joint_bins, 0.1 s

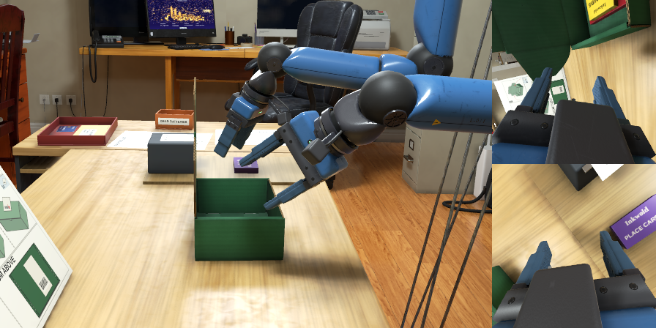R joints 6 -5 102 -10 -72 22, 496 -301 94, 41 -22 -89, -47 -88 0, 76. L joints 11 -20 115 36 -55 -144, 464 179 155, 70 -36 -62, -49 38 -78, 64. Torso joints 791. Base. Camera 542 1072 421, -6 -96 -26, -100 5 2

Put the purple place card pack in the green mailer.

141 131 122 131 134 123 205 128 128 128 128 128 128 173 128 128 128 128
